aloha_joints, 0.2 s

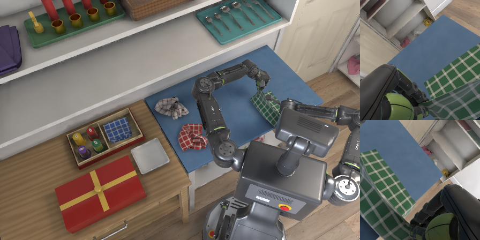R joints 96 11 -100 105 61 -95 115, 459 7 914, -3 2 -100, 93 -36 -4, 0, tips 15 39 125, 21 51 126, 4 47 126, -13 47 122, -27 49 110. L joints 98 39 -108 77 105 -44 -10, 606 168 912, -2 1 -100, -72 69 2, 0, tips 13 -40 125, 23 -51 126, 4 -51 126, -13 -47 121, -27 -49 109. Torso joints 376. Base. Camera -500 162 2206, 49 22 -84, 36 -93 -4
[1.708, 0.673, -1.880, 1.341, 1.837, -0.764, -0.183, 0.00, 0.013, -0.040, 0.125, 0.023, -0.051, 0.126, 0.004, -0.051, 0.126, -0.013, -0.047, 0.121, -0.027, -0.049, 0.109, 1.671, 0.201, -1.741, 1.832, 1.069, -1.656, 2.013, 0.00, 0.015, 0.039, 0.125, 0.021, 0.051, 0.126, 0.004, 0.047, 0.126, -0.013, 0.047, 0.122, -0.027, 0.049, 0.110, 0.376, 0.000, 0.000, 0.000]

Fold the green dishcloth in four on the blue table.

[1.683, 0.578, -1.867, 1.220, 1.854, -0.804, -0.207, 0.00, 0.016, -0.056, 0.120, 0.021, -0.041, 0.122, 0.005, -0.046, 0.124, -0.013, -0.047, 0.121, -0.027, -0.049, 0.109, 1.655, 0.248, -1.739, 1.795, 1.071, -1.608, 1.941, 0.00, 0.016, 0.054, 0.120, 0.020, 0.042, 0.123, 0.004, 0.044, 0.124, -0.013, 0.047, 0.122, -0.027, 0.049, 0.110, 0.376, 0.000, 0.000, 0.000]
